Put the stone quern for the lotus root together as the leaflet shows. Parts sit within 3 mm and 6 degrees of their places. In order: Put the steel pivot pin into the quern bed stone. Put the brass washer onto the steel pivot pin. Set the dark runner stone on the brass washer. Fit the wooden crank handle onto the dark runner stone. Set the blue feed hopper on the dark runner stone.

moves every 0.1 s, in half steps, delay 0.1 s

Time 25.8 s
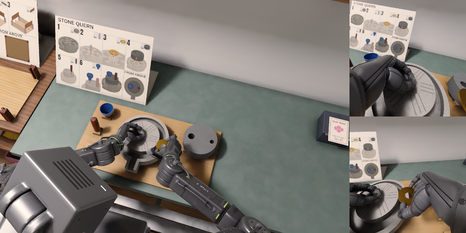C558 R493769387451575543566500576028t514512591i514566592m505538553r491536547l482535542e554732299 L472777403573565521527500404010t513475605i520452605m505453605r492464547l482465543e378741341

L495496497t500501500
L493492496t500501500i500498500m500498500
R497498501 L489488495t500502500i500497500m500498500
R481500512 L477478492t500504500i500494500m500494500r500500501l500500501
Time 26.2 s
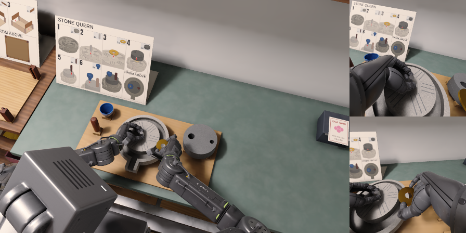C558 R493769387451575543566500576028t514512591i514566592m505538553r491536547l482535542e554732299 L472776403573565521527500404014t513477605i520450606m505451605r492464547l482465543e377740341

R461504528 L463468488499500497500t500509500i500488500m500488500r500502503l500501503
R437508548 L442456483500504496500t500506500r500502505l500501502
R420512563e423520570 L427450480501508491500t500503500r500501504l501502504
R415512567e417516571 L418450479502512489500m500497500l500500503
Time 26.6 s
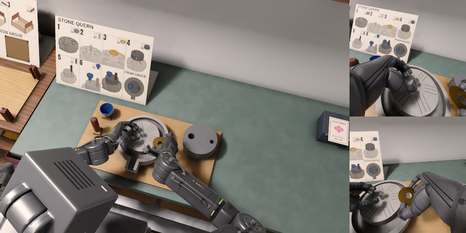C558 R487770393450575543566500576028t514512591i514566592m505538553r491536547l482535542e547735306 L466771402574564520526500403033t513484605i520439606m505439605r492466551l481466545e368737339

R421510561e422510564 L418454479502516485500r500500502
R438508546e436506549 L432462483503516488500l500500501
R456508532500500500500 L447472486502514489500r500501503l501501502
R475510517 L470482491l501501502
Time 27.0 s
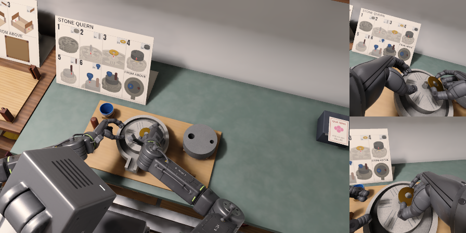C558 R475772402451575543566500576028t514512591i514566592m505538553r491536547l482535542e536736314 L453764399580559515518500402034t513484605i520438606m505438605r492466553l482466548e355728337

R489512507
hold
R501504498 L499498497
hold
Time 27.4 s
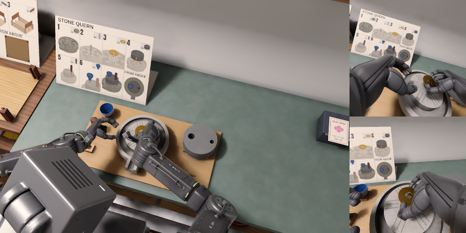C558 R472774404451576543566500576028t514512591i514566592m505538553r491536547l482535542e534737315 L451762398581557513516500401034t513484605i520438606m505438605r492467555l482467550e353726336

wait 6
L502498497
hold
hold
R501498498497500498500
R499500497493500493500
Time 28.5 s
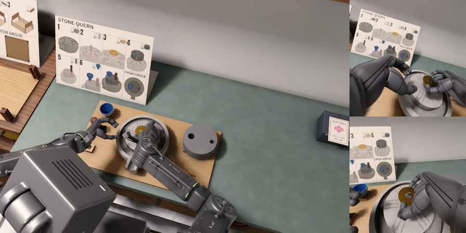C558 R472774404451576543566500576028t514512591i514566592m505538553r491536547l482535542e534737315 L450762398581557513516500401034t513484605i520438606m505438605r492467555l482467550e353726336

R499500497489500488500
R499500497486500484500
R499500497486500484500
R499502497490500489500
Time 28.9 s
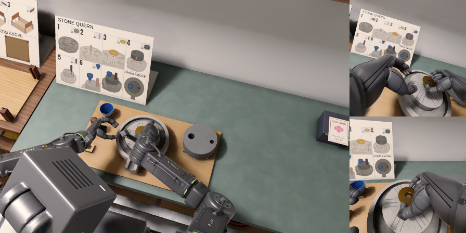C558 R472774404456581538566500576028t514512591i514566592m505538553r491536547l482535542e533736317 L450762398581557513516500401034t513484605i520438606m505438605r492467555l482467550e353726336

R499506497495500492500
R501508498498500496500
R501510498
R502512497
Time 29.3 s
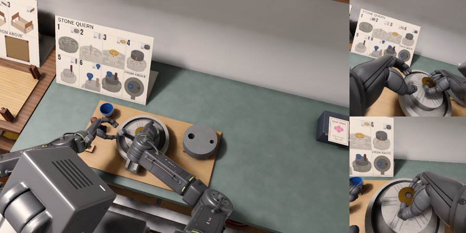C558 R472776404459584536566500576028t514512591i514566592m505538553r491536547l482535542e531735319 L450762398581557513516500401034t513484605i520438606m505438605r492467555l482467550e352726336

R502512497
R502512497
R501512498
R501512498
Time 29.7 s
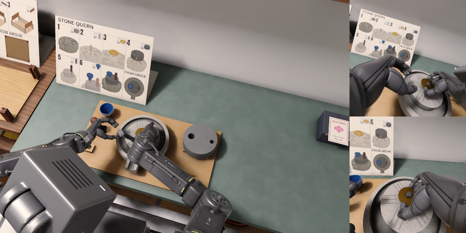C558 R472778404459584535566500576028t514512591i514566592m505538553r491536547l482535542e530736318 L450762398581557513516500401034t513484605i520438606m505438605r492467555l482467550e352726336

R501512498
R499512497
R500510496
hold
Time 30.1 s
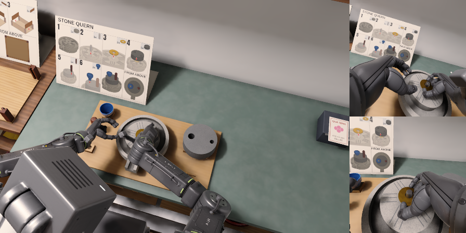C558 R472780404459584535565500576028t514512591i514566592m505538553r491536547l482535542e530737318 L450762398581557513516500401034t513484605i520438606m505438605r492467555l482467550e353726336

hold
hold
R501498498
hold
Rt501508498i501492498
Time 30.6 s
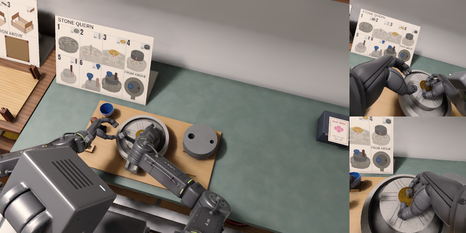C558 R472781404459584535566500576028t514512591i514566592m505538553r491536547l482535542e530737318 L450762398581557513516500401034t513484605i520438606m505438605r492467555l482467550e353726336

Rt500503499i500497499
R502496497t500499500i500501500
Rt499498500i500501500
R505494496t499497501i500502500
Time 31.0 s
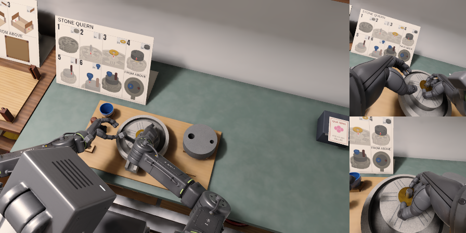C558 R472780404459584535566500576028t514512591i513567592m505538553r491536547l482535542e530737318 L450762398581557513516500401034t513484605i520438606m505438605r492467555l482467550e353726336

R506492494t500495503i500506503m500499503r500499502l500499502
R509486494t500493506i500506506m500500505r500499503l500499503e512492503 L504498498
R516472486i499506505m500500505r500498506l500498505e523488501 L517494499495498497500
R526456481499500502500t499497503m500500505l500500503 L535488501489496495500
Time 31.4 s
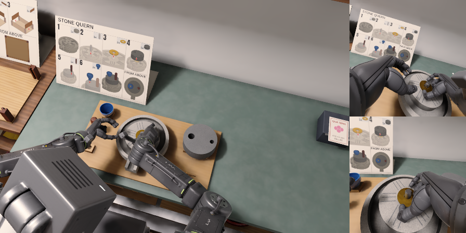C558 R473779403459584535566500575036t513506595i513573595m505537556r492535549l482534544e531737318 L451762398581557513516500401034t513484605i520438606m505438605r492467555l482467550e353726336

R547448478496506510500m500499504r500500503l500500501 L561480505480492494500
R567448481494510517500m500499503r500500502l500500501 L581476506474490493500e562520551
R585456485490516527500 L595472508468488491500e578522556
R595466492488518535500m500500501r500500502 L599476508465486492500e590522557
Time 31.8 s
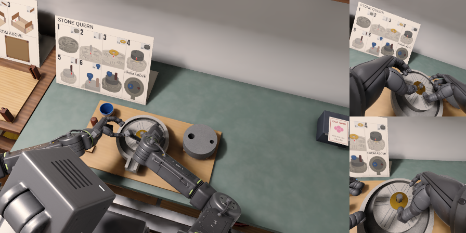C558 R479772401457583535567504574040t512503598i512576598m505537561r492534553l481534547e538734316 L458760399582556511519490402034t513484605i520438606m505438605r492467555l482467550e358729340

R600474495487522539500r500500501l501500501 L602478507465486492500
R601478497487522539500l501500501 L602482507465486492500
R601478497487522539500l500500501e560474462 L602486507464488489500
R601478497487522539500l500500501e557470465 L602490507464486489500
